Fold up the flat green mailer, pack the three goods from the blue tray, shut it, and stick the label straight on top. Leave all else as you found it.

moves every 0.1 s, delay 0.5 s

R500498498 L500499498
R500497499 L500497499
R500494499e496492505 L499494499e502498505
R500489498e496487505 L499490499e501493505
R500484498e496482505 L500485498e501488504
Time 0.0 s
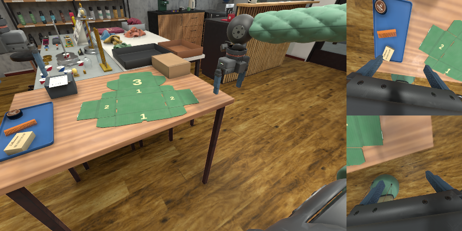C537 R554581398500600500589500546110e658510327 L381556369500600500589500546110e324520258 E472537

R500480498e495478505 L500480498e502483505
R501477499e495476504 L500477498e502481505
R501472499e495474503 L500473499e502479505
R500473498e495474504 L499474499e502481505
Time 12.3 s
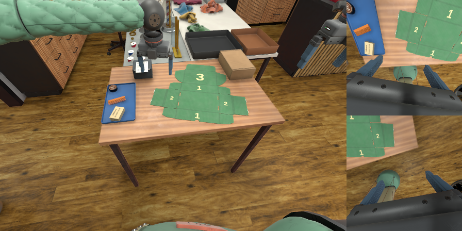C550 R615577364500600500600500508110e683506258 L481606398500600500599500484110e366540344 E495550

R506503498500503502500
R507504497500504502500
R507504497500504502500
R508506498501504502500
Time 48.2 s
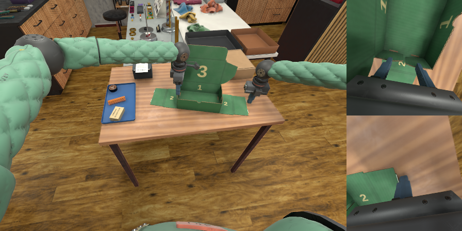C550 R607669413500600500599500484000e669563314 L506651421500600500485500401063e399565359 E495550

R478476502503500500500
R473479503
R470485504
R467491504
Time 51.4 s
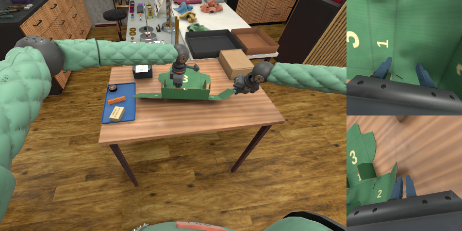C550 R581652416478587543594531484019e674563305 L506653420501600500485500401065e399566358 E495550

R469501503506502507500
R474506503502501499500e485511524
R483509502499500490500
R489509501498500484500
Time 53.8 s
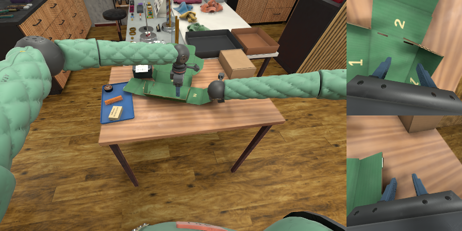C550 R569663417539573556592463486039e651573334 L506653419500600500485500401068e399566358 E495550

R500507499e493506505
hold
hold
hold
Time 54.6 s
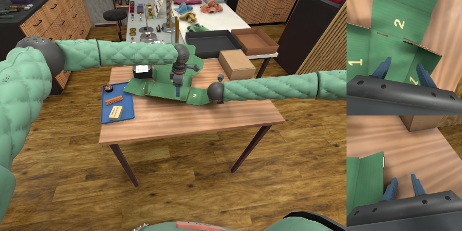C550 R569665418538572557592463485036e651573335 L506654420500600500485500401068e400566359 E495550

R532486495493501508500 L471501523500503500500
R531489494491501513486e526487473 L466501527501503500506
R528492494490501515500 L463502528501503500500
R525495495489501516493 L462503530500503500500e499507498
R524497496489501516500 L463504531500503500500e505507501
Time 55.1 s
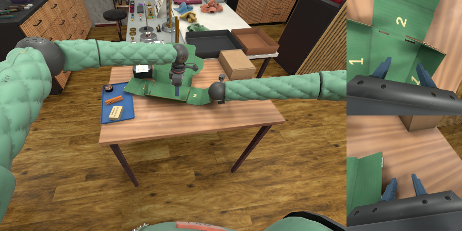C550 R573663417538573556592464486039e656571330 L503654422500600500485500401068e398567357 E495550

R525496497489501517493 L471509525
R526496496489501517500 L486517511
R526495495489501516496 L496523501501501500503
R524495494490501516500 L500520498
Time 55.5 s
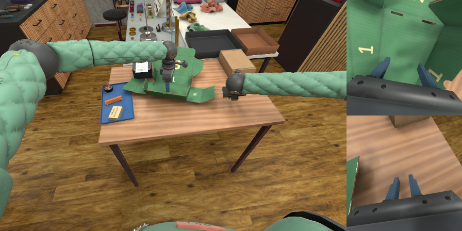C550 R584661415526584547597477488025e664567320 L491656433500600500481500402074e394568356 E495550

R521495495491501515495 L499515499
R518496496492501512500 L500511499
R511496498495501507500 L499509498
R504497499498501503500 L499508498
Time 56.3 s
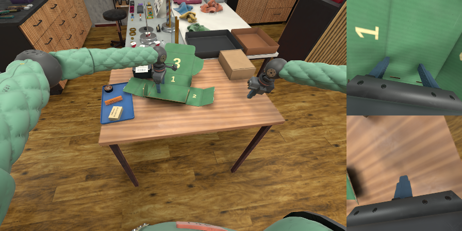C550 R604659413485597519597518485000e677564300 L480668443500600500477500403077e394575355 E495550

L527510484500498499500
L529510483
L529510482
L527510482500498499500e521508505
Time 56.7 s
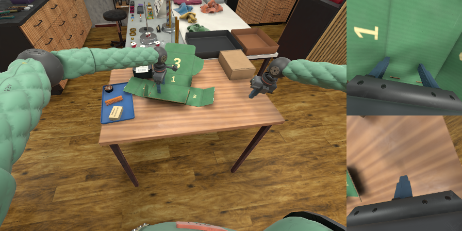C550 R605658413481597517597521485000e678564301 L481668443500600500478500403077e395574357 E495550

L527509483e520508504
L528509483500499499500
L528509482500498499500
L528509482
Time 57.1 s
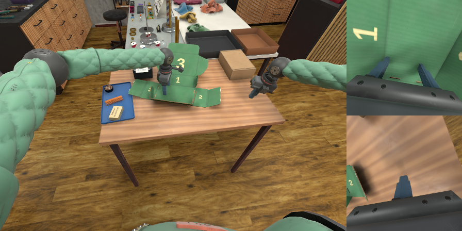C550 R605658413482597517597521485000e678564301 L490668439500600500479500402076e399575358 E495550

L528509483500499499500
L527509483500499499500
L524509484
L520509487500499499500e521508503
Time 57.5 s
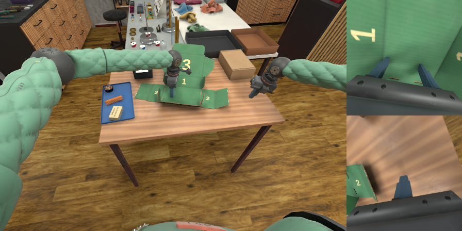C550 R605658413482597517597521485000e678564301 L500668434500600500481500402076e404574359 E495550

L514509490e517508502
L508509493500499499500
hold
hold
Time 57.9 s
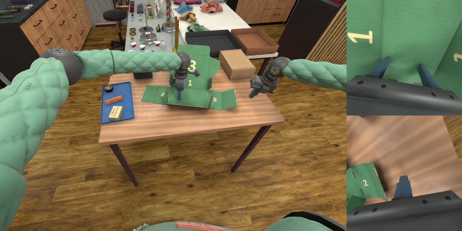C550 R605658413482597517597521485000e677564300 L510668428500600500483500401076e409575360 E495550

R487504510500499501500e488503521
R476509520501498502500
R471507520501497502500
R475500513
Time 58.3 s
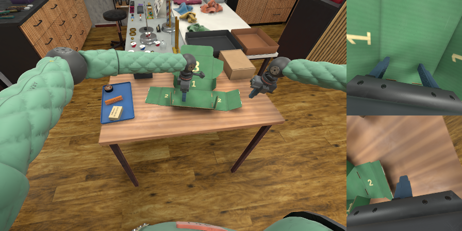C550 R605658413482597517597521485000e677564301 L515668426500600500484500401076e413575361 E495550

R479489507500500499500
R480482503500500496500
R474481502499499494500
R473482502499500492500e481493528
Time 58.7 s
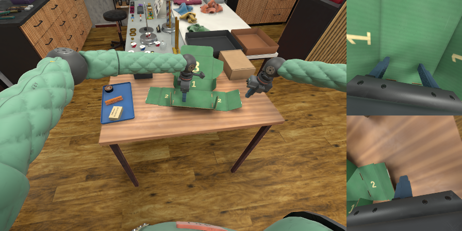C550 R600661418480596517596523486000e674565306 L516668426500600500484500401076e413576361 E495550

R471485502499500490500
R471489503499500488500
R474496502499500489500
R476501502499500492500
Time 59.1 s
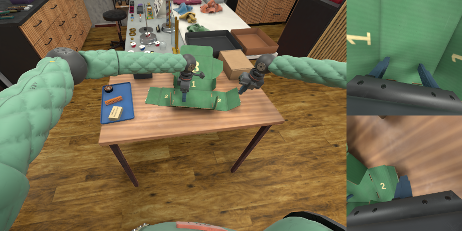C550 R590657422482597517597520488000e669565315 L515668426500600500484500401076e413575361 E495550

R479505501499500496500
R483505501
R502494499e497500503
R518480497501500500500e508493492
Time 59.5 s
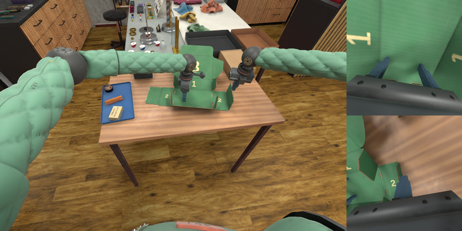C550 R580652423495599515599507488000e663561323 L516668425500600500484500401076e413575361 E495550

R517467497502500500500e510488490
R504462498503500500500e505490495
R497472499e499494501
Re497499504
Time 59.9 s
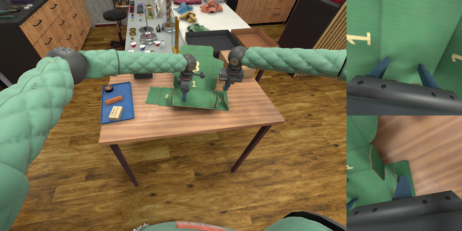C550 R572654424502599514599500488000e657562330 L516668425500600500484500401076e413575360 E495550

hold
R499499500
R497496499501500500500
R489498493
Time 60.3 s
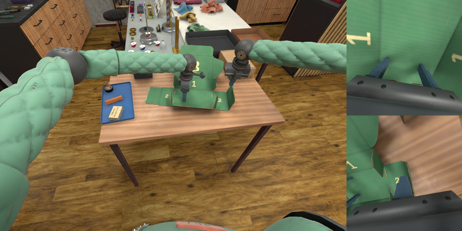C550 R576643423502599517599500488000e661558325 L516668425500600500484500401076e413575360 E495550

R479498487502500500500
R466497480504500499500
R456496474504500499500e488502514
R450496472504500499500e484501518
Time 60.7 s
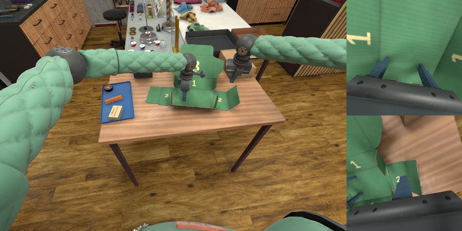C550 R576639423502599517599500488000e661556325 L516667425500600500484500401076e413575360 E495550

R451496472505500499500e482503519
R451496471505500500500e479502521
R450497470505500500500
R451496472504499500500
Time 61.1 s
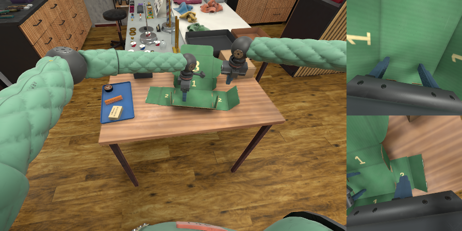C550 R568639418503598520599500488000e660556327 L516667425500600500484500401076e413575360 E495550

R450496473504499499500
R450498478505500499500e465505529
R447500483507500499500e458506532
R445501491508500499500e453508533
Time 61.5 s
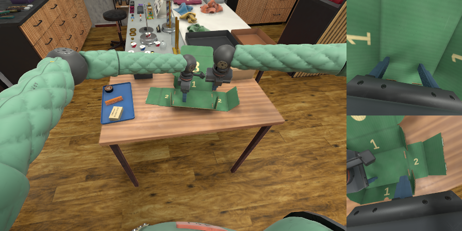C550 R545638405504596528599500487000e652557336 L516667425500600500484500401076e413575361 E495550

R444504498509500499500e451511532
R443504502510500499500e446512531
R447505501509500499500e447512527
R466512500506500500500e465514516
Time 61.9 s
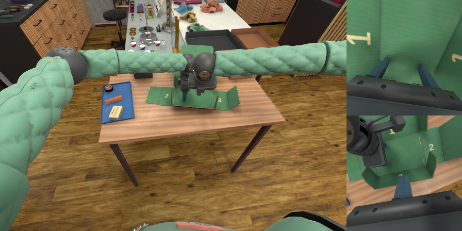C550 R527637396505594534599499488000e643558344 L516667425500600500484500401076e413575361 E495550

R488519502e487515505
R500523502e497516500
R502522504e496514500
R503513517
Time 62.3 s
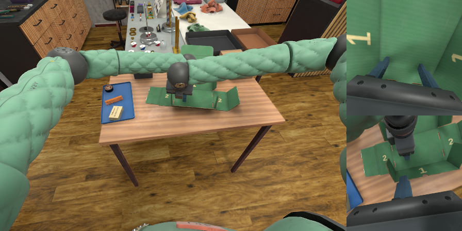C550 R504639395506589545599499488000e623562357 L517668425500600500484500401076e414575360 E495550

R504504532
R505500536
R505503532e498501501
R504510520e495502502
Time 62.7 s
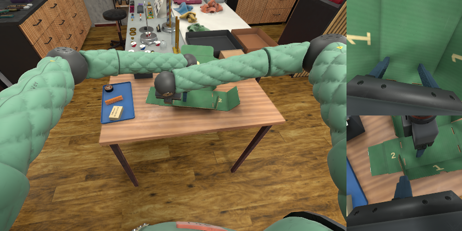C550 R496647395506586550599500488000e614567361 L517668425500600500484500401076e414575360 E495550

R502513509e496507501 L500507497
R501512500 L500499499
L499487502500499500500
L497468507500498500500
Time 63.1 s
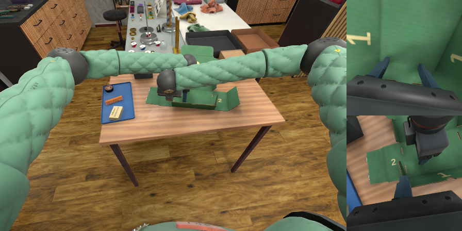C550 R497649406506586550599500488000e614568361 L517668425500600500484500401076e414575361 E495550

L495452511e500480503
L493448513500498500500e499476502
L491450516500498499503e501478503
L482463522
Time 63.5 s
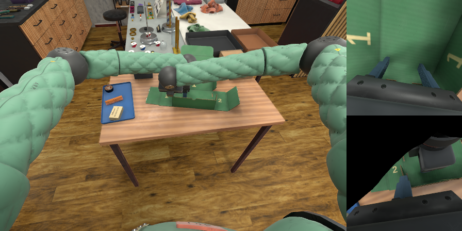C550 R498650412506586551599501488000e613567361 L517668425500600500484500401076e414575361 E495550

L472479528500499500505
L469498529
L472513525
L484522513
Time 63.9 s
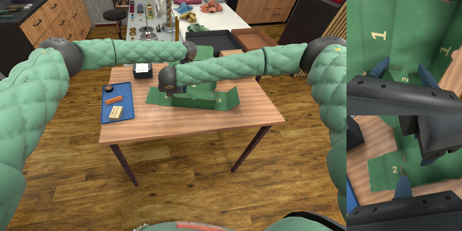C550 R497650412506586551599501488000e613567361 L515652429500600500487500401077e412567361 E495550

L493522504e509515500
L499513499
L500504499
hold
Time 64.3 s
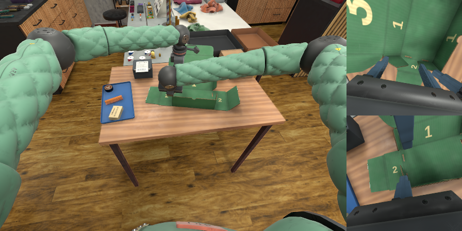C550 R497649412506585552599501488000e613567361 L506642441500600500488500401082e409562361 E495550

hold
L497496488
L496494478500500500480
L495493473
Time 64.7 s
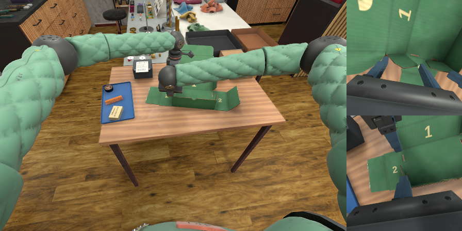C550 R497650412506586551599501488000e613567361 L502650444500600500488500401082e410566360 E495550

L496494473
L497497478e493502498
L498500484e497501499
L498502486
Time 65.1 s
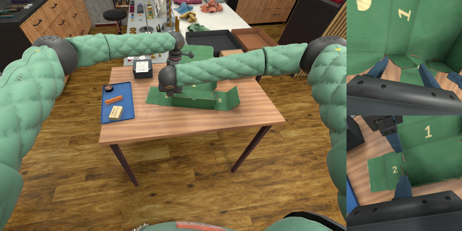C550 R497650412506585552599501488000e613567361 L501650442500600500488500401082e408566360 E495550

L498505485
L498506484
L497507486
L498507490
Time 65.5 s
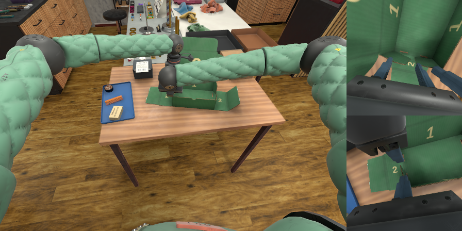C550 R498650412506585552599501488000e613567361 L500648433500600500488501401062e401565359 E495550

L498507495
L498508498
R501509496 L498508498
R500501490 L498508498
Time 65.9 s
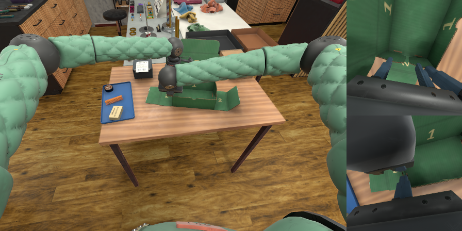C550 R498649412506585552599501488000e613567361 L500650427500600501488501401062e397564358 E495550

R502490483497500499500
R511480475496500500500e513489495
R524472472495500500500e526483489
R539480474493500501500e538486481
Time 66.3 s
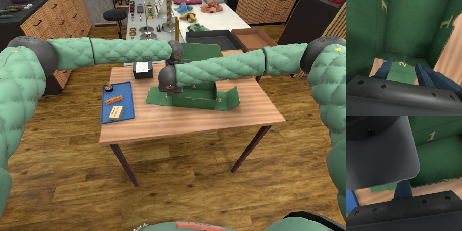C550 R498650413506585552599501488000e613567362 L499651425501600501488501401061e396565358 E495550

R549489480491500501500
R554497490489500501500
R555500500488500501500e542498471
R555502507488500501500e538495472
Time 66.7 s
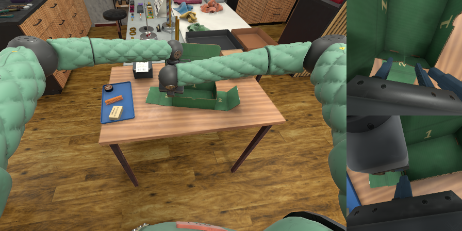C550 R499646406506587549599500488000e616565360 L499651424501600500488500401060e396565357 E495550

R553502510489500501500e532497474
R554501511489500501500e530498474
R554501510488500501500e526499476
R554502510489500501500e520499480
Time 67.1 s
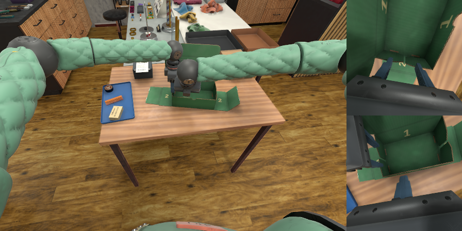C550 R521641399504593537599500488000e639560346 L499651425500600500488501401060e395565357 E495550

R553502511489500501500e517501482
R554501512490500501500e515501484
R554501513491500500500e512501486 Le508509502
R553501515494500500500e510503488
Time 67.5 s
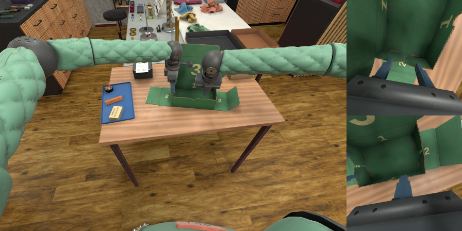C550 R541642403503597523599500488000e650559337 L499652425500600500488501401060e395566357 E495550

R552499518496500500500e508500490
R553503519e507504491
R550501520e506503492
R541500517e503503496
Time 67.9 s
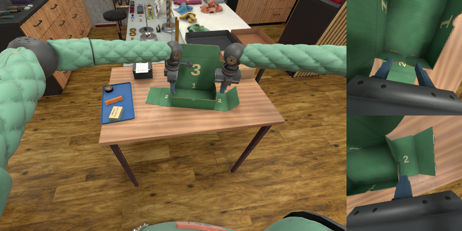C550 R567642408500600506599500488000e662556325 L499650425500600501488501401060e395565357 E495550

R529499512e500501500
R516499506
hold
hold
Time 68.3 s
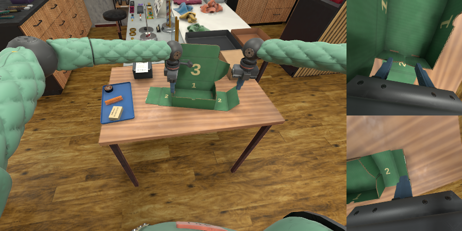C550 R587644415500600500599500488000e665557320 L498651425500600501488501401060e395565357 E495550

R499499499
R499500500 L498508498499500500505
R497509500502500501500
R494520500505500502500
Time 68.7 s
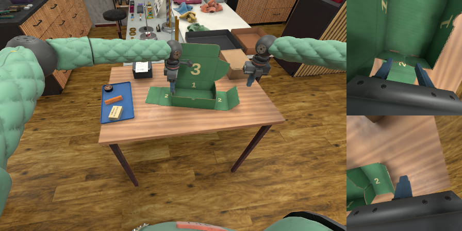C550 R600644421500600500599500488000e667556317 L498651425500600500488501401060e394565357 E495550

R491535500508500503500
R488542501510501503500
R483541501508501503500e491518510
R480532501505500502500
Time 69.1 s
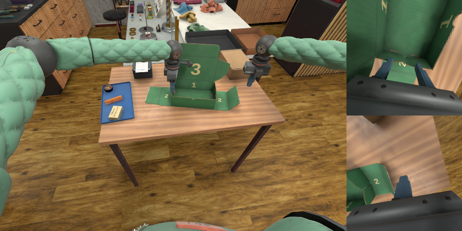C550 R600644421500600500599500488000e667557317 L498651425501600500488500401061e394565357 E495550

R479518502
R479506502
R477500502
R476499501
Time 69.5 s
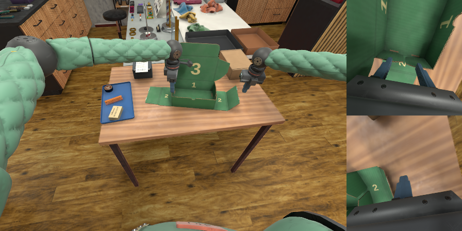C550 R597658421497599510599505488000e668562317 L498651425501600500488500401063e394565357 E495550

R479499501
R484499501
R492499500
hold
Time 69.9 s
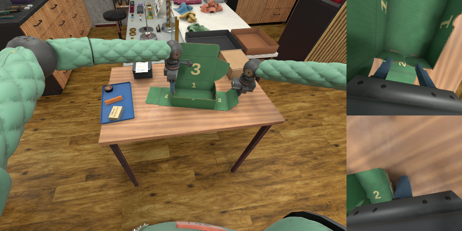C550 R588668423495599515599507488000e663567322 L498651425501600500488500401063e394565357 E495550

hold
R498492499501500503500e500498500
R497486499503500505500
R495479499507501507500
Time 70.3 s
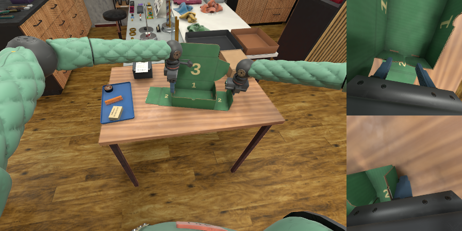C550 R580668423495599515599507488000e660568325 L498651425501600500488500401063e395565357 E495550

R492475499511502508500
R488474500514502509500
R485475500515503510510
R483479500515504511500
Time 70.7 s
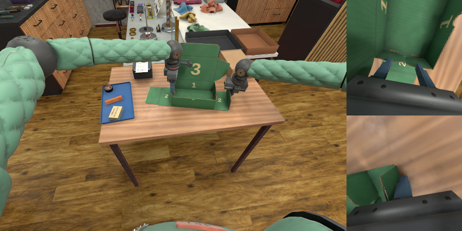C550 R580667423493599515599509488000e661567325 L498651425501600500488500401063e394565357 E495550

R484482501515504511525
R485484500515505511500e507505489
R485486500515505511535
R483488500514505511500
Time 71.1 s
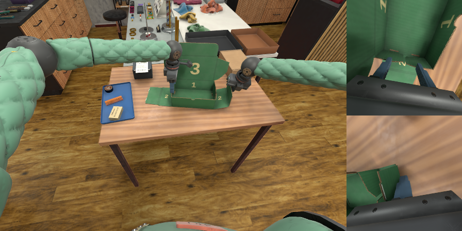C550 R578659424484594529597521488000e666566318 L498651425500600500488500401066e394565357 E495550

R480490500512505511538
R474495501508503509500
R469501502505502507500
R473507502502501499500
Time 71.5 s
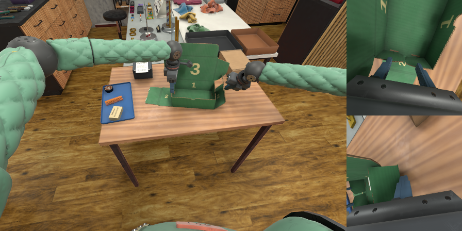C550 R572651424473582550592538488000e671567311 L498651425500600500488500401063e394565357 E495550

R482510501499500490500
R489510500498500484500e481500527
R493510500498500483500e481499526
R496505500498500488500e487499518
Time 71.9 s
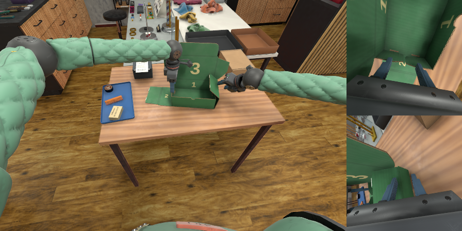C550 R564647425466568565585552490038e672573308 L498651425500600500488500401063e394565358 E495550

R499502499499500495500e493500509
R501500499
hold
R500501499499500498500 L498509498500500500505
